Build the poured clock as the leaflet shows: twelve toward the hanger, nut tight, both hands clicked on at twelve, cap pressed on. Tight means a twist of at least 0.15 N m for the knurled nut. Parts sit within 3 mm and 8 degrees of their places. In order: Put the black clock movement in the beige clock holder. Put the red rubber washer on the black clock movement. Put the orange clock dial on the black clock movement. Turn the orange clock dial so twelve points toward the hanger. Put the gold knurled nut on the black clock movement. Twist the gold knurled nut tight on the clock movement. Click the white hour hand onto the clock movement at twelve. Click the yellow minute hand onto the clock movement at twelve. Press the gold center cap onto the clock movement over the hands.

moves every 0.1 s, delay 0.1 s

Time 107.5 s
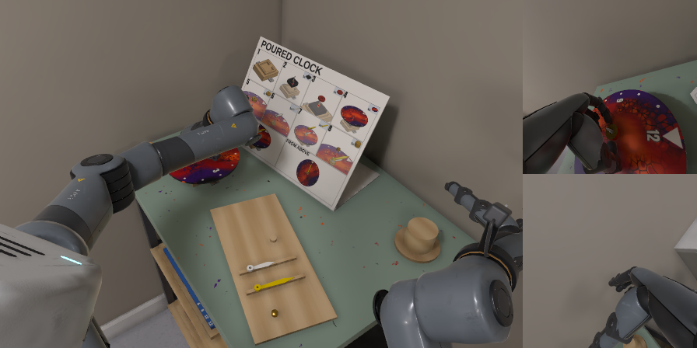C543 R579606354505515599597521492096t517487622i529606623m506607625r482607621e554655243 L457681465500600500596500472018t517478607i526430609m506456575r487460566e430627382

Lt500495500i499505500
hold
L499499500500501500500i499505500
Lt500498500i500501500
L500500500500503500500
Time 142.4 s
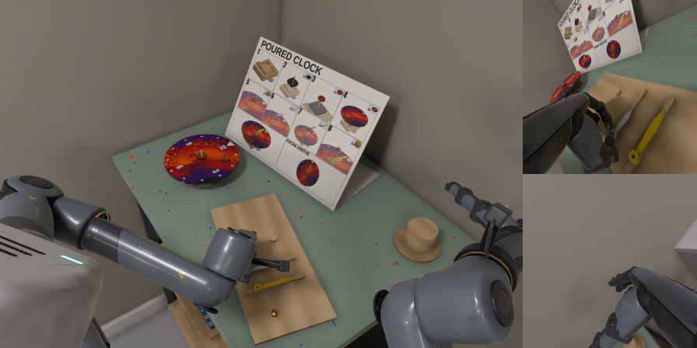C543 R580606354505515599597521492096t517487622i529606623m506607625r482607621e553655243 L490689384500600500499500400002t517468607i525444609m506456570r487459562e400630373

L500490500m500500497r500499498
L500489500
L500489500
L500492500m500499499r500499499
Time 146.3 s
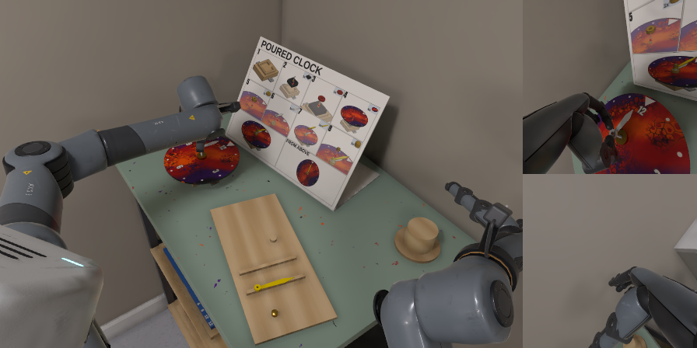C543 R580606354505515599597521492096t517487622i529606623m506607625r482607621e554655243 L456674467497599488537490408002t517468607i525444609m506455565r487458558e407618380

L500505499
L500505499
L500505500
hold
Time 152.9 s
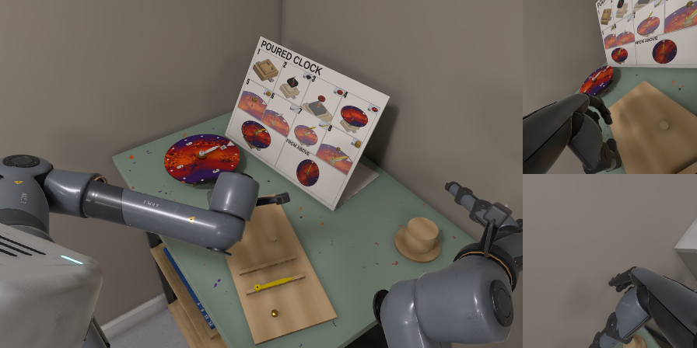C543 R580606354505516599597521492096t517487622i529606623m506607625r482607621e553655243 L482674401500600499534499406013t518474608i526433609m506456575r487460567e401623376

L518511453e528522502
L515513460e529503508
L512513468500500500500e528491511
L509511476e523489510
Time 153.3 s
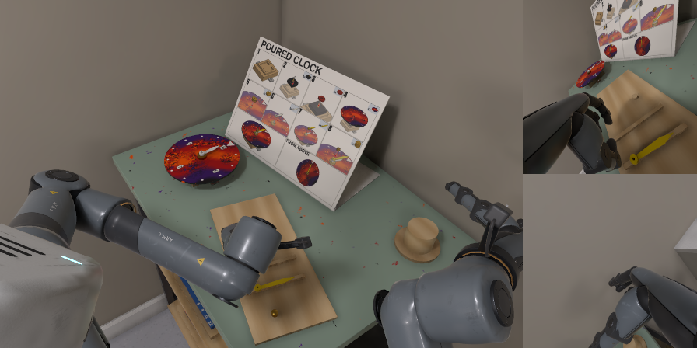C543 R580605354505515599597521492096t517487622i529606623m506607625r482607621e553655243 L491678380500600500534500406013t518474608i526433609m506456575r487460567e413630378

L505506487e513494505
Le503497502
hold
hold
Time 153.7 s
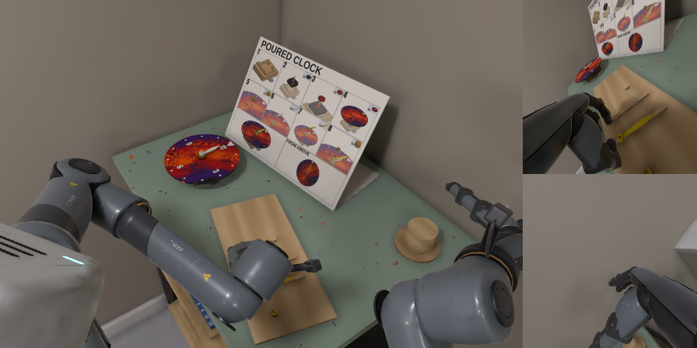C543 R580606354505515599597521492096t517487622i529606623m506607625r482607621e553655243 L494682372500600500534500406013t518474608i526433609m506456575r487460567e419628381

hold
hold
hold
L500510499
L499519499
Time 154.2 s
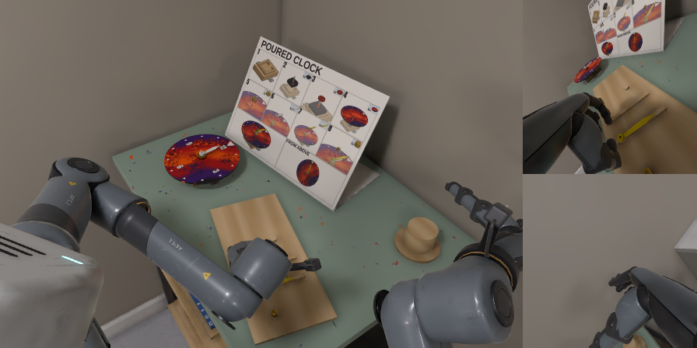C543 R580606354505515599597521492096t517487622i529606623m506607625r482607621e553655243 L494682372500600500534500406013t518474608i526433609m506456575r487460567e419628381

L500519500
L500514500
hold
L499502499
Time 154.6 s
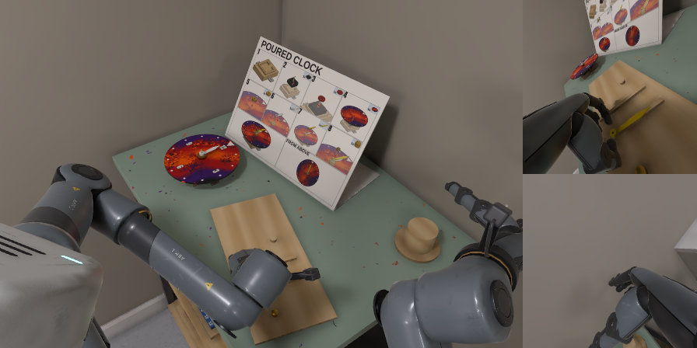C543 R580606354505515599597521492096t517487622i529606623m506607625r482607621e553655243 L494690372500600500534500406013t518474608i526433609m506456575r487460567e419631380

L500500500
hold
hold
hold
Lt499495500i499506499
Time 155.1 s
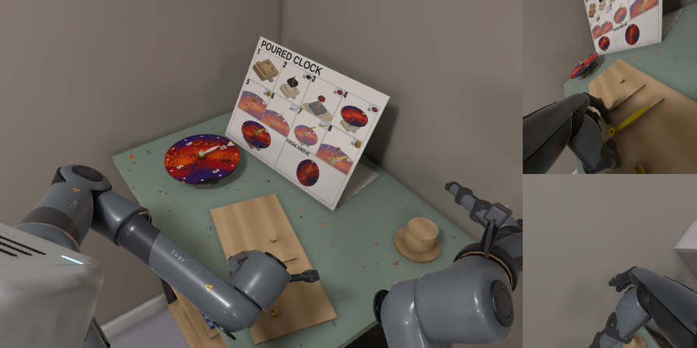C543 R580606354505515599597521492096t517487622i529606623m506607625r482607621e553655243 L494690372500600500534500406013t518474608i526433609m506456575r487460567e419631379

hold
Lt500496500
Lt500498500i499505500
hold
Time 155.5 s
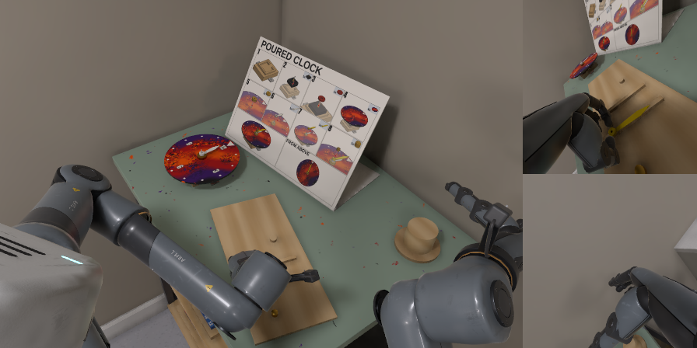C543 R580606354505515599597521492096t517487622i529606623m506607625r482607621e553655243 L494690372500600500534500406006t517470608i525439608m506456575r487460567e419631379

Lt500499500i499504500
Lt500498500i499505500
Lt500497500
Lt500500499i500501500
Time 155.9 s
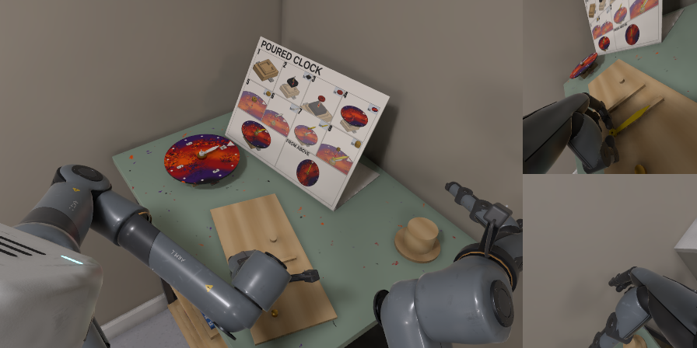C543 R580606354505515599597521492096t517487622i529606623m506607625r482607621e553655243 L494690372500600500534500406002t517469608i525443609m506456575r487460567e419631379

Lt501498498i500502498m500500499r500500499
Lt501497498m500500497r500500497
Lt501495499i500504498
Lm500500497r500500497
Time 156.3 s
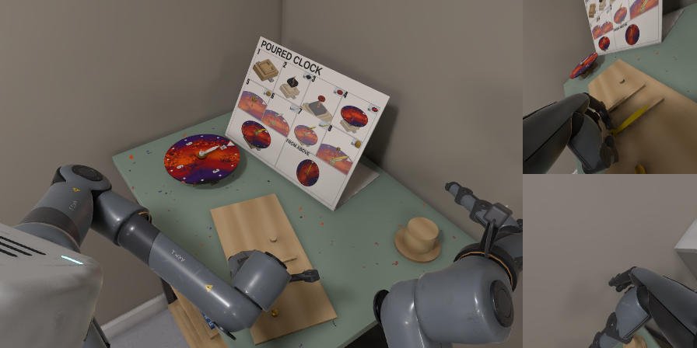C543 R580606354505515599597521492096t517487622i529606623m506607625r482607621e553655243 L494690372500600500534500406002t517468607i525445608m506456573r487460565e419631379

Lm500500497r500500497
Lm500500497r500500497
Lm500500497r500500497
hold
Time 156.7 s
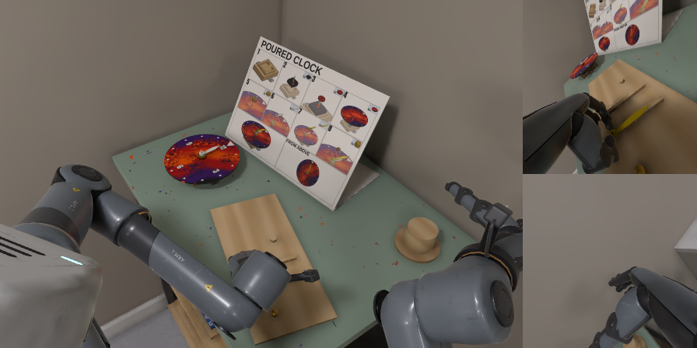C543 R580606354505515599597521492096t517487622i529606623m506607625r482607621e553655243 L494690372500600500534500406001t517468608i525445609m506456570r487460562e419631380

L500500500m500500497r500499498
L500497500
L500494500
L500491500m500500499r500499499
L500490500
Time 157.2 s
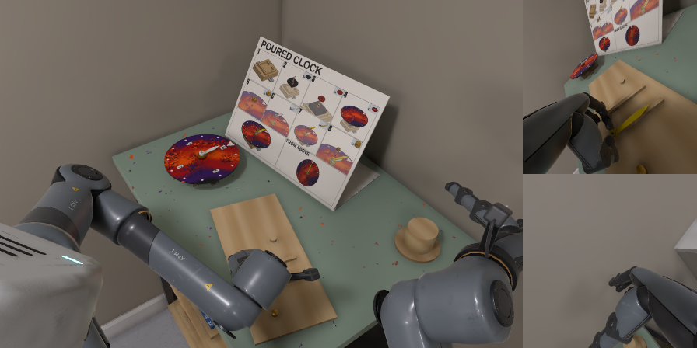C543 R580606354505515599597521492096t517487622i529606623m506607625r482607621e553655243 L494689372500600500534500406001t517468608i525445609m506456566r487459559e419630380

L500490500
L500490500
L500492500
L500495500
